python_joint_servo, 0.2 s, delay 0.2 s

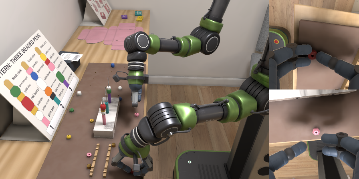R joints -34 13 94 33 -83 127, 464 107 77, 0 1 -100, -1 -100 -1, 24, tips 0 -21 129, 12 20 131, -12 20 130. L joints 26 -8 107 19 -58 152, 462 370 12, 7 1 -100, 100 4 7, 7, tips 0 12 129, 12 -12 130, -12 -12 130. Torso joints 650. Base. Camera 423 858 666, 5 -82 -57, -100 -6 0
right.servo_j([-0.589, 0.228, 1.641, 0.571, -1.449, 2.220])
right.gripper.move(0.024)
right.move_thumb(0.000, -0.021, 0.129)
right.move_index(0.012, 0.020, 0.131)
right.move_middle(-0.012, 0.020, 0.130)
left.servo_j([0.457, -0.143, 1.867, 0.336, -1.021, 2.648])
left.gripper.move(0.007)
left.move_thumb(0.000, 0.012, 0.129)
left.move_index(0.012, -0.012, 0.130)
left.move_middle(-0.012, -0.012, 0.130)
torso.move(0.650)
base.move(0.000, 0.000, 0.000)

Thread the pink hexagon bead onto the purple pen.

right.servo_j([-0.588, 0.191, 1.625, 0.567, -1.368, 2.214])
right.move_thumb(0.000, -0.022, 0.129)
right.move_index(0.012, 0.021, 0.131)
left.servo_j([0.457, -0.143, 1.866, 0.335, -1.020, 2.649])
left.gripper.move(0.004)
left.move_thumb(0.000, 0.010, 0.128)
left.move_index(0.012, -0.010, 0.129)
left.move_middle(-0.012, -0.011, 0.129)
